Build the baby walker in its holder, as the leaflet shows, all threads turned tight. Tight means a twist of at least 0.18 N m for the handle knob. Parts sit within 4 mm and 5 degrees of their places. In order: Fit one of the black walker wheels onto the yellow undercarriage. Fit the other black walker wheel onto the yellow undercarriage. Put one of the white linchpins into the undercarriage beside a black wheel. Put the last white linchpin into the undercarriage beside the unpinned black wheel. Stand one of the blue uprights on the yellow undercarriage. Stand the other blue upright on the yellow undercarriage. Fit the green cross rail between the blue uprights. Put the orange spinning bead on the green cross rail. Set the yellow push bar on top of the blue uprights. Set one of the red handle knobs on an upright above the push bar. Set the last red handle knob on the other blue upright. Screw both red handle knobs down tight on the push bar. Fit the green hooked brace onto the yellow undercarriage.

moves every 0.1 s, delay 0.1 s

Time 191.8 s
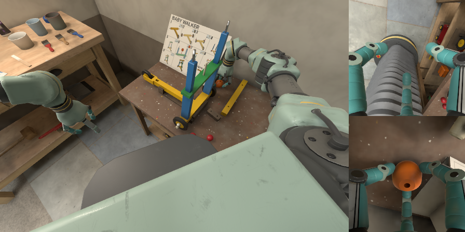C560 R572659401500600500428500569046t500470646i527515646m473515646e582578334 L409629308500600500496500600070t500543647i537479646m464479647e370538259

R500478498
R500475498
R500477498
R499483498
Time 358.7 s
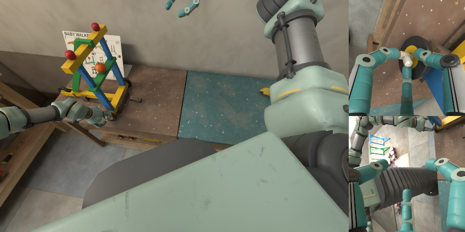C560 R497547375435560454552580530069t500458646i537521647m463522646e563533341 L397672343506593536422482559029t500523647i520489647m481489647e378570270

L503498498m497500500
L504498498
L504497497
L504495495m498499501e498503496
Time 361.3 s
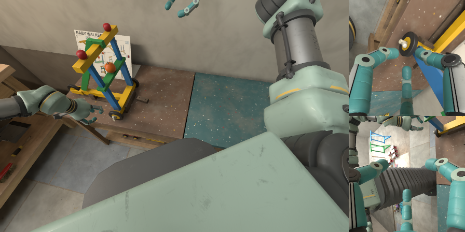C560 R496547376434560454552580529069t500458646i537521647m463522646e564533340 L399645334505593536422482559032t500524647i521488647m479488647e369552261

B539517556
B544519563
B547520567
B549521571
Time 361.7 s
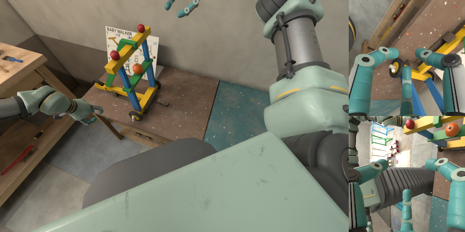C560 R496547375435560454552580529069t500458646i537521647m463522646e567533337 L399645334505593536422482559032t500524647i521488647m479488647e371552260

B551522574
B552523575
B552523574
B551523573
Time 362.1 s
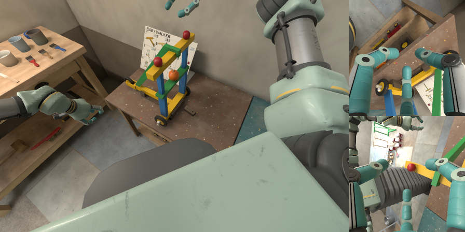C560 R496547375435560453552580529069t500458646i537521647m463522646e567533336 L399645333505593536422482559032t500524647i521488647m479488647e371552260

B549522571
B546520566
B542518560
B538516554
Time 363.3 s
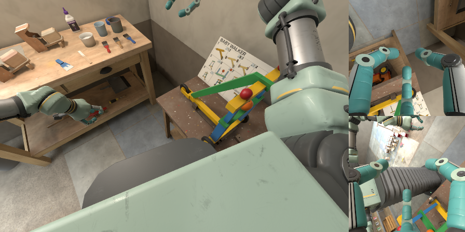C560 R497546374435560454553580530069t500458646i537521647m463522646e565533340 L400645333506593536422482559032t500524647i521488647m479488647e369552258

hold
hold
hold
hold
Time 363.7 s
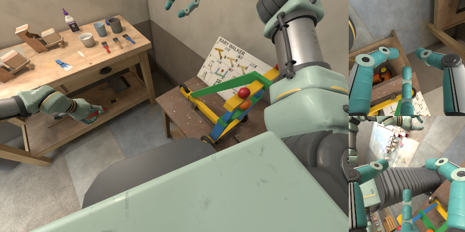C560 R496547375435560454552580529069t500458646i537521647m463522646e563533341 L399645334505593536422482559032t500524647i521488647m479488647e369552259

hold
hold
R508499497502500501500t500506500i495497500m504497500
R516500498503500503500t500512500i489494500m510494500
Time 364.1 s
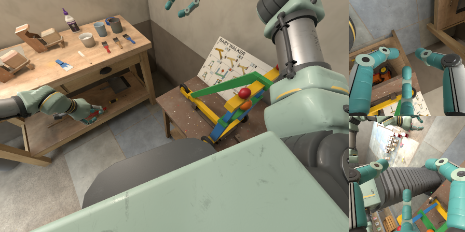C560 R497547375435560454552580530069t500458646i537521647m463522646e563533341 L400645333505593536422482559032t500524647i521488647m479488647e369552259

R530502499506501506500t500512500
R544503499509501509500t500512500i489494500m510494500
R561506499512502512500t500505500i491495500m510494500
R574508499514502514500t500505500i495498500m504498500
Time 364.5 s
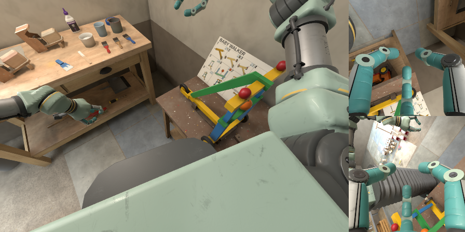C560 R506547375431559458548581535042t500473646i525514647m474515646e572536339 L400645333505593536422482559032t500524647i521488647m479488647e369552259

R582513499514503514500t500504500i496498500m504498500
R584518498513504514500t500502499i497498498m502499499
R582525497512505512500t500505498i492495497m507496497
R579530495510505511500t500501500i499499500m501499500
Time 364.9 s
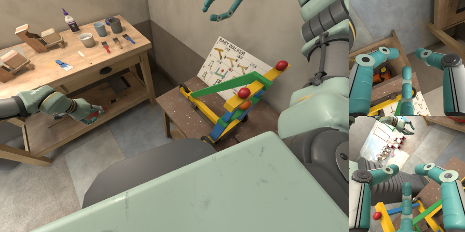C560 R531552376420552470536581546031t500476646i520511646m479512646e594543331 L399645334505593536422482559032t500524647i521488647m479488647e368552259

R576537494507506509500t500503499i496498499m503498499
R573541492504507507500t500505499i495497498m505497498
R570547491501509504500t500499501i503502501m499501501
R567551490499510501500
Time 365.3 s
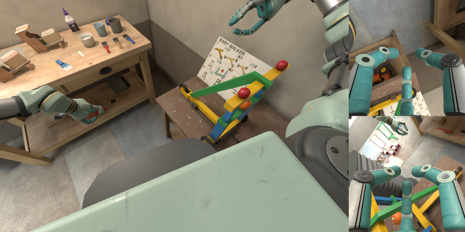C560 R555564375414546479531581550020t500481645i514508644m484509644e610551320 L399645334505593536422482559032t500524647i521488647m479488647e368552259

R563555488496511497500
R559558487493511494500m498501501
R556560486490513490500
R552563486487514487500
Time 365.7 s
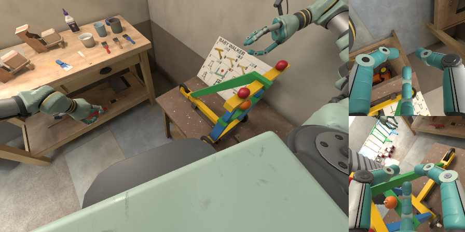C560 R576582373413547488539582542029t500478646i520512646m480512646e619556310 L399645334505593536422482559032t500524647i521488647m479488647e368552259

R549565485485515483500
R546568484483516480500
R542569483481517477500
R538571482480518474500
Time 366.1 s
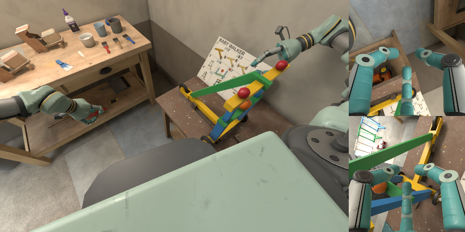C560 R592604369421561493558579520030t500478646i520512646m480512646e623558305 L399645334505593536422482559032t500524647i521488647m479488647e368552259

R534572481478519471500
R531573481477520469500
R526573481478520468500
R521573481479519468500
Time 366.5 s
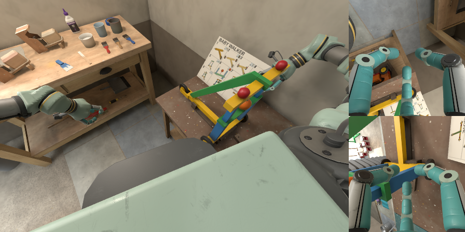C560 R604628363441580490581558487030t500478646i520512646m480512646e624561302 L399645334505593536422482559032t500524647i521488647m479488647e368552260

R515569482482517471500e489515513
R510563484485514476500
R504552488490509483500
R501541491494506489500
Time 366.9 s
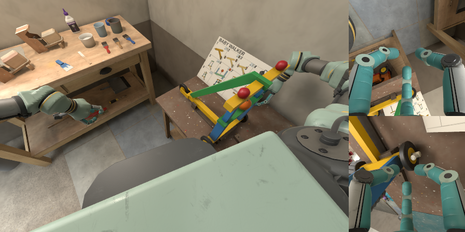C560 R610651358465592481589526463030t500478646i520512646m480512646e622565305 L399645334505593536422482559032t500524647i521488647m479488647e368552259

R499529494
R499518496499501497500
R499509497
R499503498
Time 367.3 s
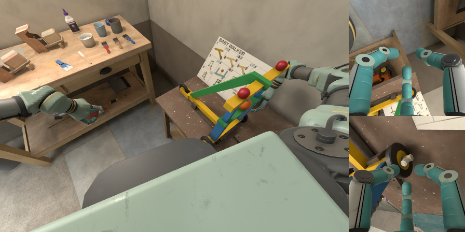C560 R610661356471593478589518459030t500478646i520512646m480512646e619570308 L399645334505593536422482559032t500524647i521488647m479488647e368552259

hold
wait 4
R499497499
R499497500
R499497501
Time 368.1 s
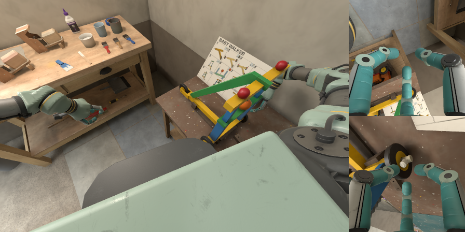C560 R610662356471593478590518459030t500478646i520512646m480512646e618571308 L399645334505593536422482559032t500524647i521488647m479488647e368552259

hold
hold
hold
R499501498
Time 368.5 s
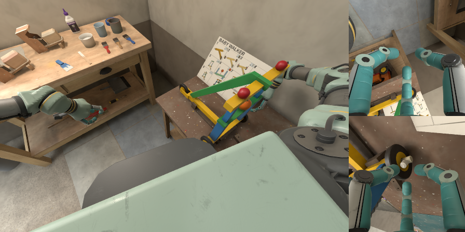C560 R610662357471593478590518459030t500478646i520512646m480512646e618571309 L399645334505593536422482559032t500524647i521488647m479488647e368552259

R498505497
R497512496
R495517496
R494519495
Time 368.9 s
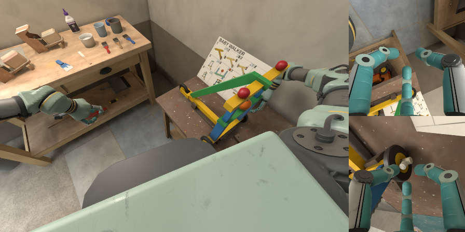C560 R610664356471593478590518459030t500478646i520512646m480512646e617572309 L399645334505593536422482559032t500524647i521488647m479488647e368552259

R494518495
R494514494501501500500
R494510494
R495505495
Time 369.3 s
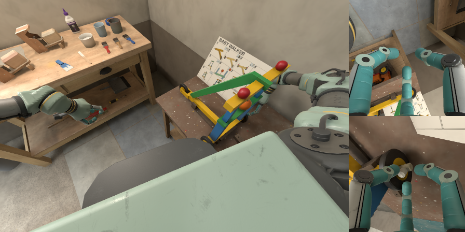C560 R608670355471593478589518459030t500478646i520512646m480512646e616575310 L399645334505593536422482559032t500524647i521488647m479488647e368552259

R496502496
hold
R498499498
Rm500499500
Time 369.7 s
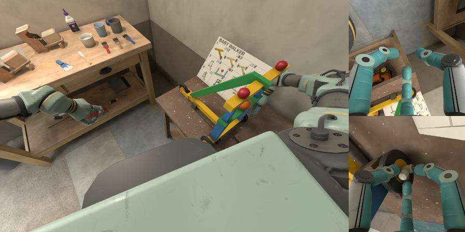C560 R607672355471593479589518459030t500478646i520512646m480512646e616576309 L399645334505593536422482559032t500524647i521488647m479488647e368552259

hold
hold
hold
R500498497m500499501
hold
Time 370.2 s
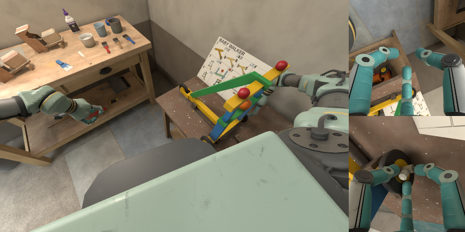C560 R607672354471593479589518459029t500478646i520512646m481511646e616576309 L399645334505593536422482559032t500524647i521488647m479488647e368552259

R501498496
R501498496m499500500
hold
hold
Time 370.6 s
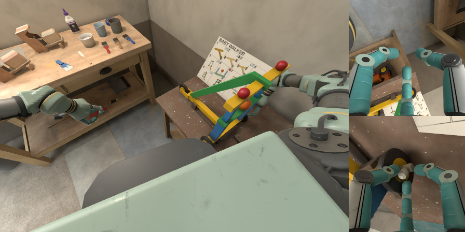C560 R607672354471593479589518459029t500478646i520512646m482511647e617575309 L399645334505593536422482559032t500524647i521488647m479488647e368552259

Rm498500500
hold
Rm498501500
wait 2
Rm498500501
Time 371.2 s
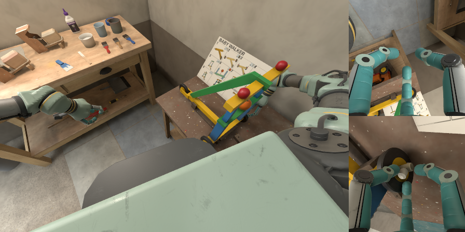C560 R607672354471593479589518459029t500477646i520512646m481511646e617575308 L399645334505593536422482559032t500524647i521488647m479488647e368552259

hold
R499499498
hold
hold
R499498498
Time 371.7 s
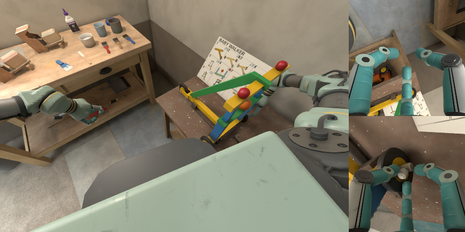C560 R607672354471593479589518459029t500478646i520512646m481511647e617575308 L399645334505593536422482559032t500524647i521488647m479488647e368552259

hold
hold
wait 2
R500498497
hold
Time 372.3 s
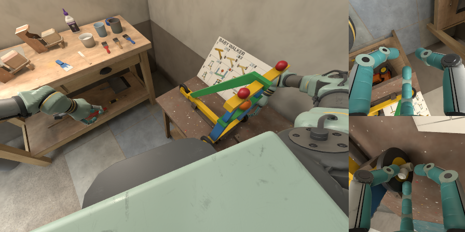C560 R607672353471593479589518459029t500478646i520512646m481511647e617575308 L399645334505593536422482559032t500524647i521488647m479488647e368552259

hold
R499499498
hold
hold
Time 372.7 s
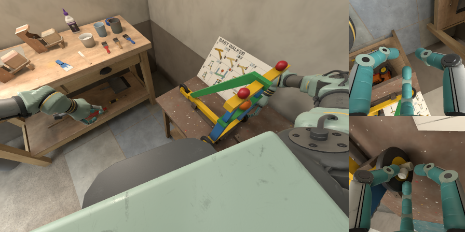C560 R608672353471593479589518459029t500478646i520512646m481511647e617575308 L399645334505593536422482559032t500524647i521488647m479488647e368552259

hold
hold
R498498500
R497498501
R496498502
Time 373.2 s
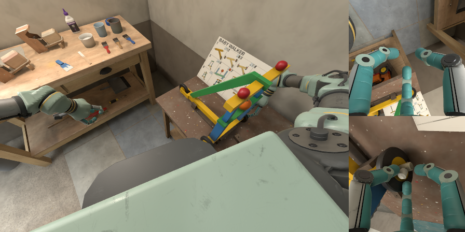C560 R608672353471593479589518459029t500478646i520512646m481512647e617575308 L399645334505593536422482559032t500524647i521488647m479488647e368552259

R495498503
R495498504m498499500
R495498503
R496498502m498498500
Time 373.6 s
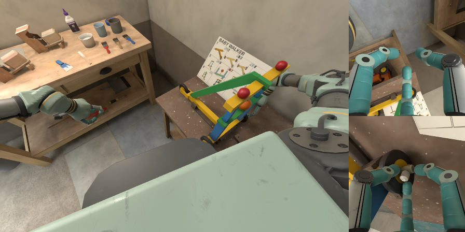C560 R606672355471593479589518459030t500478646i520512646m480512647e616576309 L399645334505593536422482559032t500524647i521488647m479488647e368552259

hold
hold
hold
Rm498497500
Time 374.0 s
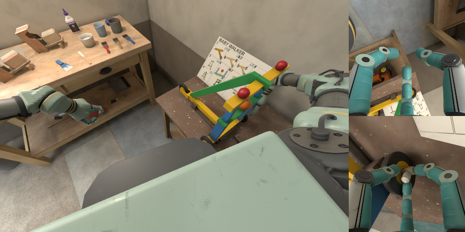C560 R606672355471593479589518459030t500478646i520512646m480512647e615576310 L399645334505593536422482559032t500524647i521488647m479488647e368552259

hold
hold
hold
R499499499
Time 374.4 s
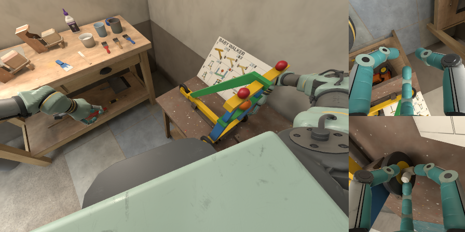C560 R606672355471593479589518459030t500478646i520512646m480512646e615576310 L399645334505593536422482559032t500524647i521488647m479488647e368552259

hold
Rm499497500
hold
hold
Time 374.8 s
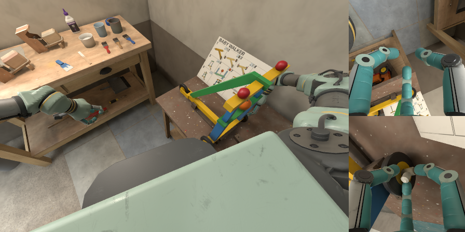C560 R606672356471593479589518459029t500478646i520512646m480511646e615576310 L399645334505593536422482559032t500524647i521488647m479488647e368552259

hold
hold
Rm498498501
R500498497
R501498495
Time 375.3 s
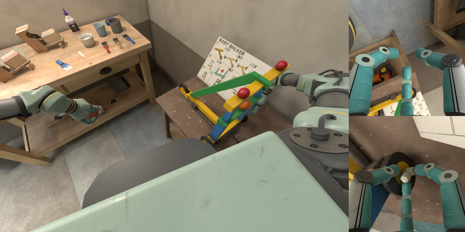C560 R606672356471593479589518459029t500478646i520512646m481510647e615576310 L399645334505593536422482559032t500524647i521488647m479488647e368552259

R502498493
R503498492m497500500
R503498493
Rm496501501
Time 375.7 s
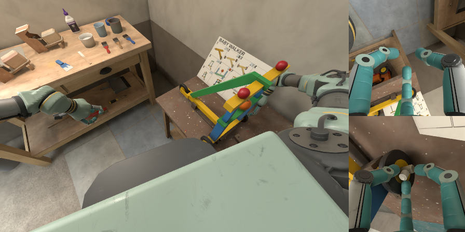C560 R607672354471593479589518459028t500478646i520512646m482509646e616576309 L399645334505593536422482559032t500524647i521488647m479488647e368552259

Rm496501501
Rm496502501
hold
Rm496502501
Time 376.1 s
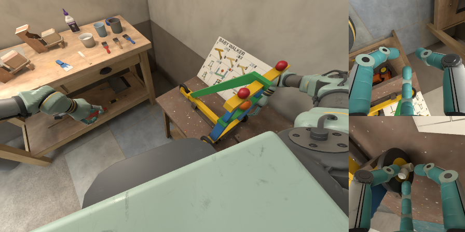C560 R607672354471593479589518459029t500478646i520512646m481510646e617575309 L399645334505593536422482559032t500524647i521488647m479488647e368552259

hold
R500498497
hold
Rm497501501
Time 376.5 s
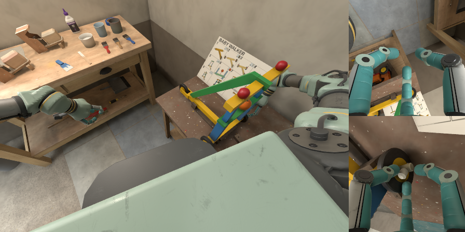C560 R607672354471593479589518459030t500478646i520512646m480511646e617575308 L399645334505593536422482559032t500524647i521488647m479488647e368552259

hold
Rm498501502
R499499498
hold
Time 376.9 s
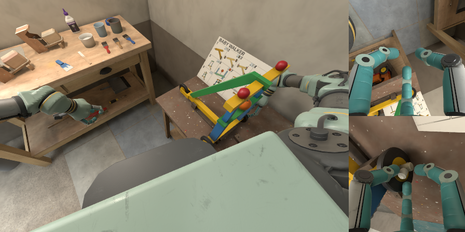C560 R607672353471593479589518459030t500478646i520512646m480512647e617575308 L399645334505593536422482559032t500524647i521488647m479488647e368552259

Rt500500501m498500501
Rm498499500
Rt500498500i501500500m496500500
R498498499t500497500
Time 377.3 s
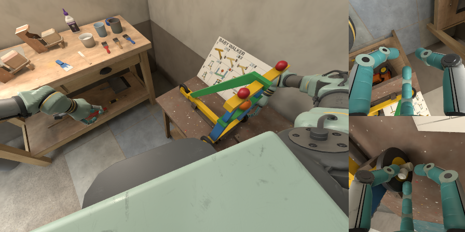C560 R608672353471593479589518459030t500478647i520512646m480512647e617575308 L399645334505593536422482559032t500524647i521488647m479488647e368552259

hold
R498498501m496500500
R498497501
R499496503t500498500
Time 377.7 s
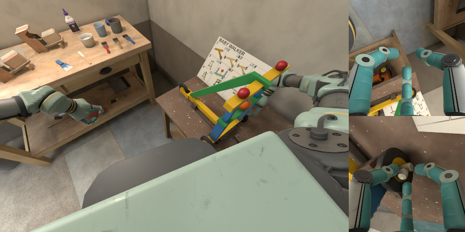C560 R607672354471593479589518459032t500476647i521512646m479513647e617575308 L399645334505593536422482559032t500524647i521488647m479488647e368552259

R500492503
R502487504t500499500
R506480505500499500500t500501500m499499500
R511475506500498500500i499500500m501500500
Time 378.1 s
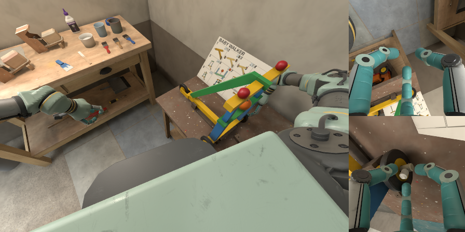C560 R608670355471593479589518459035t500474647i521512646m477512647e616575309 L399645334505593536422482559032t500524647i521488647m479488647e368552259

R516470506501495501500t500505498i495497498m507497498
R523466504502491502500t500501500i500501500m503500500
R524462503503489502500
R521460502502491502500i503502501
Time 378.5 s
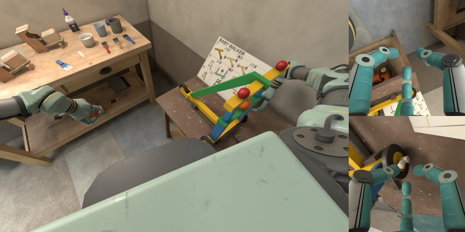C560 R613661357471593478591520465029t500477646i519511646m480511646e617572309 L399645334505593536422482559032t500524647i521488647m479488647e368552259

R510461502501496501500
R499463502499503499500
R489470504498508498500
R484479506498511497500
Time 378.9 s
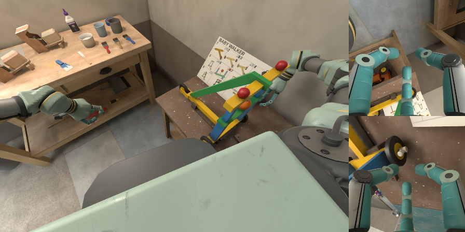C560 R617649359471593478593521468032t500476647i521512646m480512647e619566308 L399645334505593536422482559032t500524647i521488647m479488647e368552259

R485488506498509498500
R490494504
R495497501499503499500
hold
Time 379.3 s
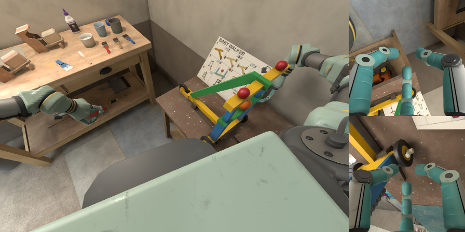C560 R613645361471593479590518459032t500476647i521512646m480512647e620564308 L399645334505593536422482559032t500524647i521488647m479488647e368552259

hold
hold
R504497493t500496500i503502500m496502500
R509497486t500487500i511506500m489506500
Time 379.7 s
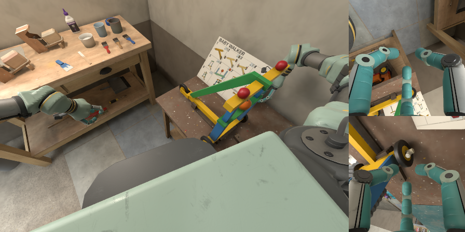C560 R612645361472593478589517458032t500476647i521512646m480512647e620564308 L399645334505593536422482559032t500524647i521488647m479488647e368552259

R518496475t500487500i511506500m488507500
R525497464i509505500
R534497451
R540498443
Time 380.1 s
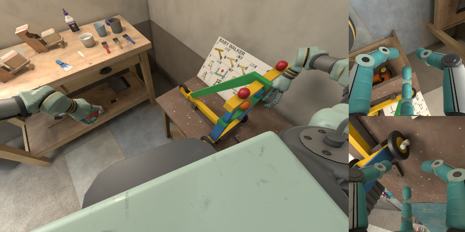C560 R618645353472594478589517458058t500463647i532518646m468518647e624562302 L399645334505593536422482559032t500524647i521488647m479488647e368552259

R541498443
R537499449
R528499460
R519499471
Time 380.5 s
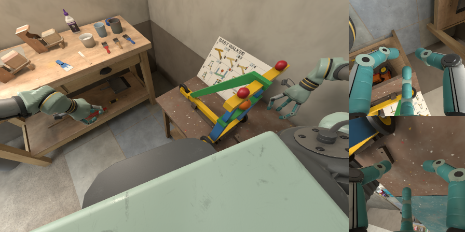C560 R631645337472594479589517458060t500463647i533519646m467519647e631556290 L399645334505593536422482559032t500524647i521488647m479488647e368552260

R511499483
hold
hold
hold
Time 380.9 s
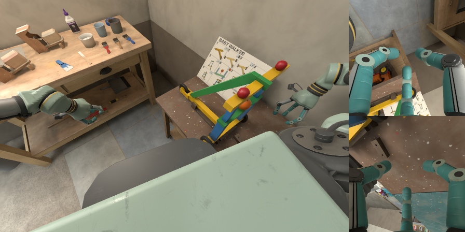C560 R635645331472593479589517458060t500463647i533519646m467519647e633553286 L399645334505593536422482559032t500524647i521488647m479488647e368552260

hold
hold
hold
hold
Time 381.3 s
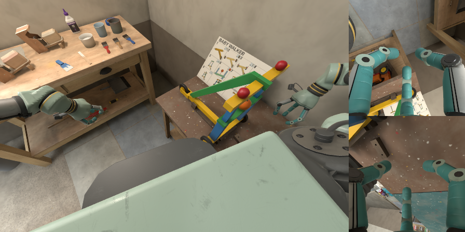C560 R635645331472593478589517458060t500463647i533519646m467519647e633553286 L399645334505593536422482559032t500524647i521488647m479488647e368552260

hold
hold
hold
hold
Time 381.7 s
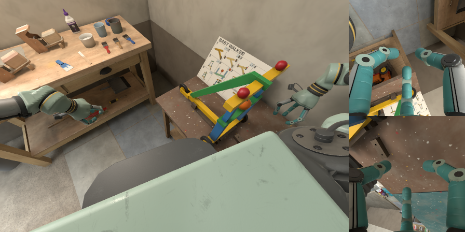C560 R635645331472593478589517458060t500463647i533519646m467519647e633553286 L399645334505593536422482559032t500524647i521488647m479488647e368552260

done
